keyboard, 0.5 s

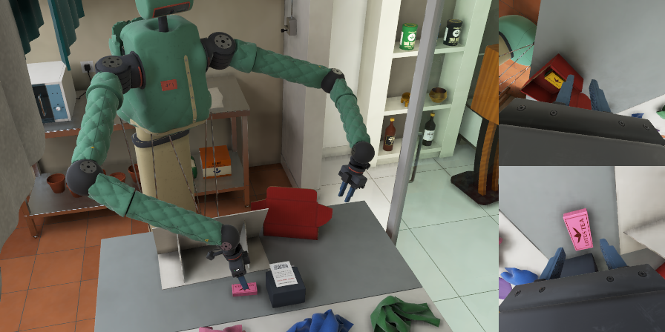R -45 1291 1224, 25 97 3, -11 0 99, 65. L 365 1195 1575, -28 96 -9, 50 6 -86, 30. Base. Camera 2138, -1 55 84, 100 2 0

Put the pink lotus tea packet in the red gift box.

R> a2 f16 w1 x7
